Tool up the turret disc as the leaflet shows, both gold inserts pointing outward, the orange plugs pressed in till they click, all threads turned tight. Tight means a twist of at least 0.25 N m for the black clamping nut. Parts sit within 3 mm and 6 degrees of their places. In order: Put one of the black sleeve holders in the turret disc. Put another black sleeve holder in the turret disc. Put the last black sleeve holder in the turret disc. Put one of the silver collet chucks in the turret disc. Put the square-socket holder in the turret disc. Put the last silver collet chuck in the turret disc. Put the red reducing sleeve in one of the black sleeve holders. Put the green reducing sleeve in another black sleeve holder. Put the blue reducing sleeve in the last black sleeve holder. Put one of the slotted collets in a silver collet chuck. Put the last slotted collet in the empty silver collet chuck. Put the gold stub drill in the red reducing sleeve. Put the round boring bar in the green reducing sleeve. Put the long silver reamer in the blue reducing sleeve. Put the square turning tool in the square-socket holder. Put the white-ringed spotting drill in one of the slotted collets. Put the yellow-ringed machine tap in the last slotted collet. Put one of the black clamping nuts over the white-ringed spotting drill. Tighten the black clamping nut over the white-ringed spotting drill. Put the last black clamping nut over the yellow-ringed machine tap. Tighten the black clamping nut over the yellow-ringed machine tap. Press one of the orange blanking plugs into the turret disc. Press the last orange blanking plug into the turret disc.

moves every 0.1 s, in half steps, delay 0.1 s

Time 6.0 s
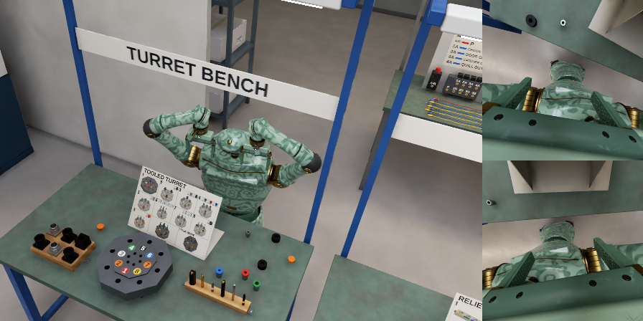C539 R474804632499600501403499526110e416786654 L537803614500600499404500527110e598785604

hold
B496498500
B486494500
R500498504 L499498506 B473489500
B460484500
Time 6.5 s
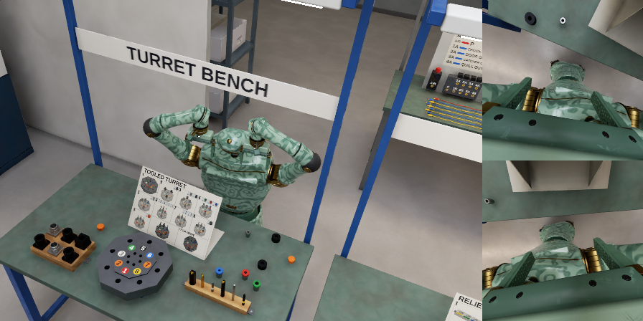C539 R474804637499600501403499526110e415786660 L536803619500600500404500527110e598785610

B451480500
B445478500
B443477499
B444478499
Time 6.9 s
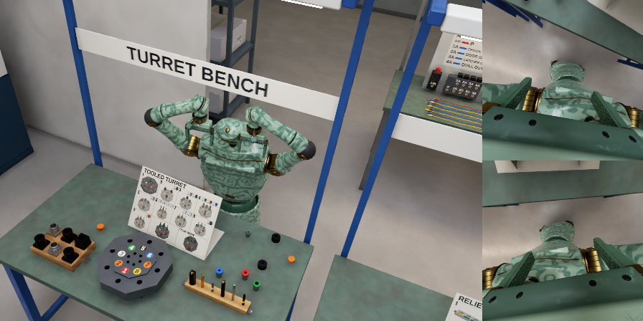C539 R471804662499600501403499526110e412786684 L533803644500600500404500527110e595785633

B449480500
B458483500
B471488500
B485494500
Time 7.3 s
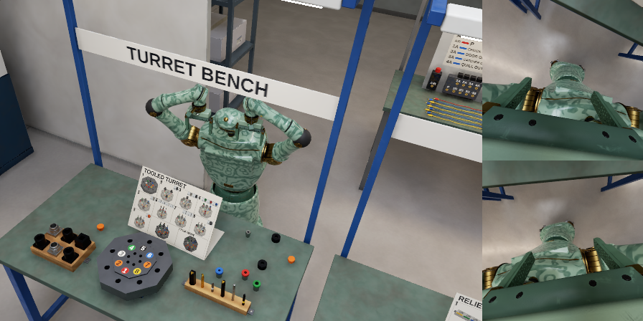C539 R469804681500600500403500526110e410786702 L531803663500600499404500527110e593785652

hold
hold
hold
hold
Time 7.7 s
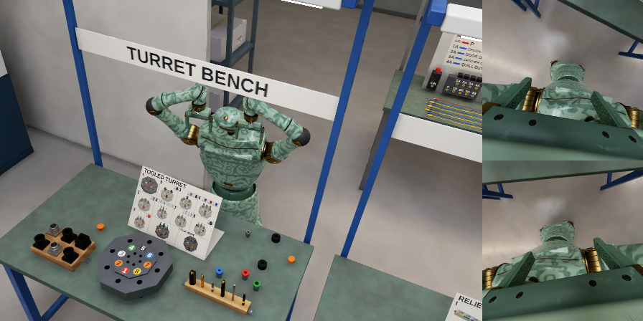C539 R469804682500600501403499526110e410786704 L531803664500600499404500527110e592785653

hold
R502494501 L502494501
R501484503e503484508 L501484503e501486507
R501474507e503472515 L502474505e504472513
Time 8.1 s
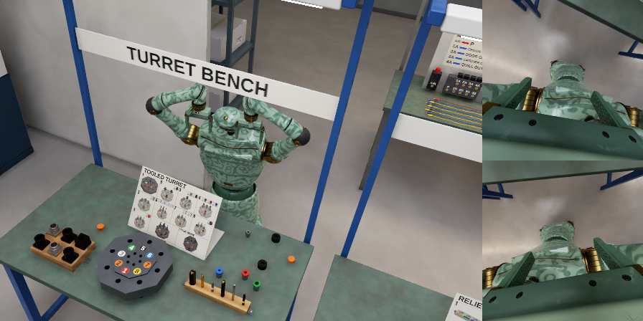C539 R469803682500600501403499526110e410784705 L531802664500600500404500527110e593784654

R501466507e503462520 L501466507497500501500e506462519
R500460504497500501500e505458521 L502460505e507456522
R501452503e509450525 L501452503e505450525
R501446503e512446529 L501446503e502446530
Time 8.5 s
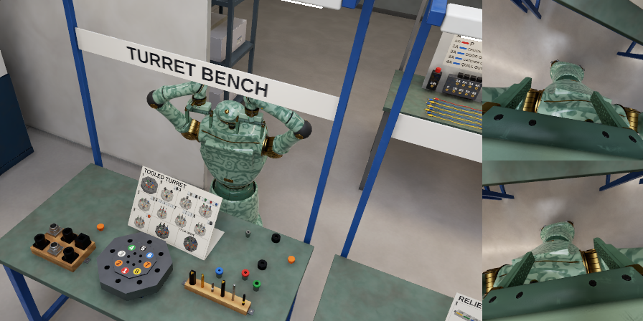C539 R469794683499600500403499526110e412775709 L531793665499600499404500527110e594775659

R501446503e513448527 L501448503e503448529
R501450503e511450522 L501450503e502450526
R500456500e509454518 L500454500e502454522
R500460500e506456514 L500458500e502456517
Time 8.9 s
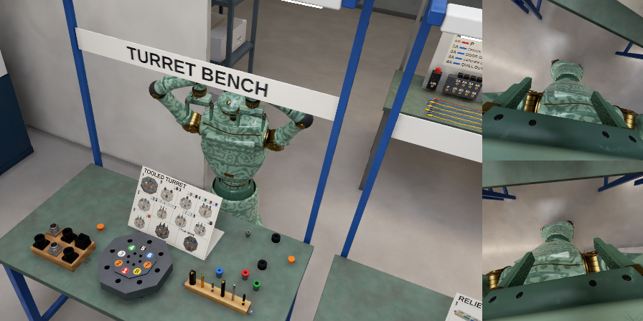C539 R469784683499600500403499526110e414765714 L532783665499600499404500527110e594764664

R499458502e506456514 L500460500e503456515
R499456502e507454517 L502456501e502454517
R501454503e510452519 L502452501e501452521
R502456501e510454516 L499456502e500454518
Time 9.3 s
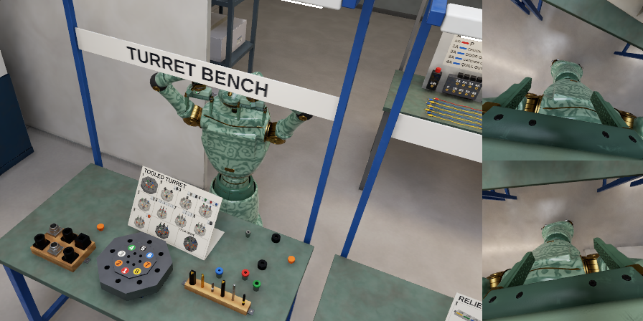C539 R469775683499600500403500526110e416755718 L532773665499600499404500527110e595755668

R500458500e507456513 L499460502e502456514
R500456500e507456513 L500458500e501456516
R500456500e509454514 L500456500e501454516
R499456502e509454514 L500454500e499454515
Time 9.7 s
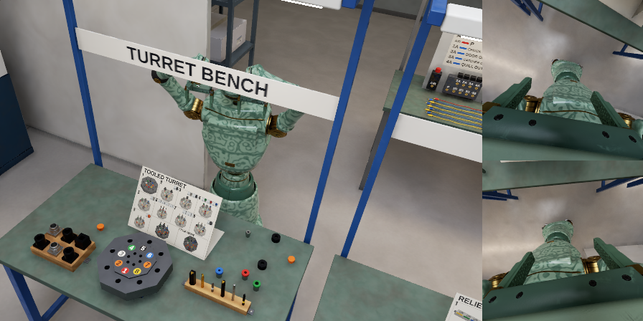C539 R469765683499600500403499526110e418746721 L531765665500600499404500527110e594745671

R499458502e507454513 L500456500e500456513
R500458500e506456510 L500460500e501456512
R500458500e508456511 L500460500e501456512
R500456500e510454512 L500456500e499454515
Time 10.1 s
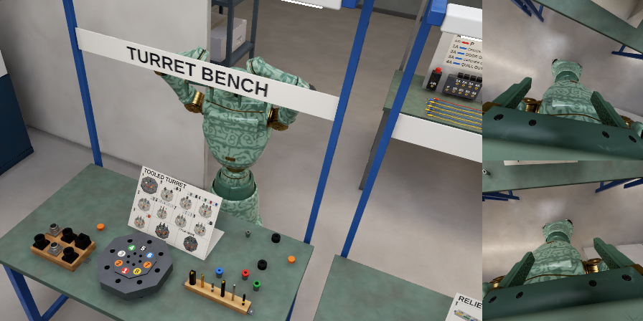C539 R469757683499600500403500526110e419736723 L531756665500600499404500527110e594736674

R500456500e511452517 L502454501e499454515
R500456500500500500500e512448520 L500456500e499454515
R500458500e510448519 L500460500e500454513
R499456502e510448521 L500458500e501452516
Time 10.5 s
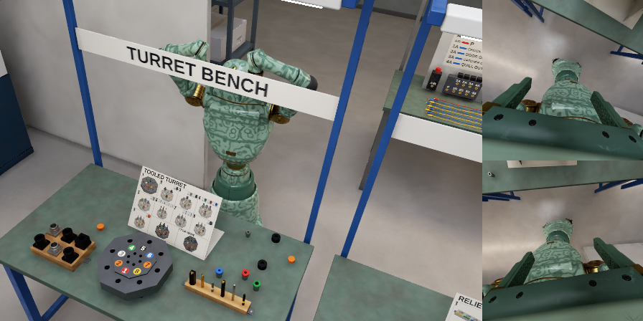C539 R469748683499600500403500526110e421726727 L531747665500600499404500527110e594726677

R501448507e509446522 L500452500e501452516
R504446513497500501500e507448522 L501450503499498502500e503456508
R504444518496500503500e505448521 L503448508e504456509
R505448516e504450518 L505450512497500501500e505456507
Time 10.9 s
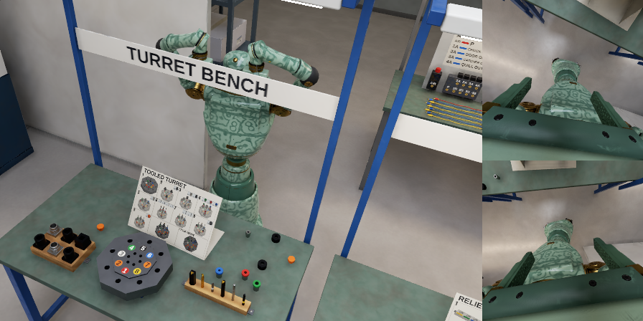C539 R469737685499600498404500526110e423714731 L532737665499600498403499526110e594716680

R504456513497500501500e500454513 L504456513e508458506
R502466510e497466510 L503466511497500501500e506466505
R501476507e499478506 L501476507e504478505
R501486503
